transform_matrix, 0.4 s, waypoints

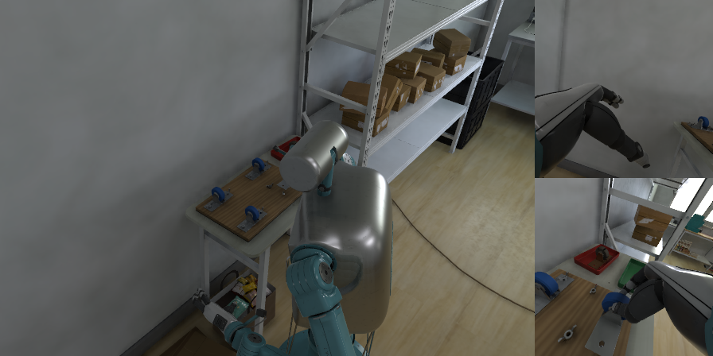R 277 -559 133, 37 -19 -91, -46 -89 0, 6, tips 16 33 123, 16 63 124, 6 45 63. L 362 183 162, 33 -82 -47, -91 -13 -40, 96, tips 15 12 123, 21 -106 124, 4 -106 125. Base. Camera 12 957 1316, 19 -76 -63, -97 -24 0
right matrix: 0.807 -0.458 0.374 0.277 -0.415 -0.889 -0.194 -0.559 0.421 0.001 -0.907 0.133; gripper: 0.006; thumb: 0.016 0.033 0.123; index: 0.016 0.063 0.124; middle: 0.006 0.045 0.063
left matrix: -0.264 -0.908 0.325 0.362 -0.553 -0.134 -0.823 0.183 0.790 -0.397 -0.466 0.162; gripper: 0.096; thumb: 0.015 0.012 0.123; index: 0.021 -0.106 0.124; middle: 0.004 -0.106 0.125
base: 0.000 0.000 0.000

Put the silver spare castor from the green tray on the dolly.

right matrix: 0.807 -0.457 0.374 0.276 -0.415 -0.889 -0.192 -0.559 0.421 0.000 -0.907 0.107; gripper: 0.000; thumb: 0.022 0.068 0.105; index: 0.022 0.028 0.106
left matrix: -0.264 -0.908 0.325 0.362 -0.552 -0.134 -0.823 0.183 0.791 -0.397 -0.466 0.162
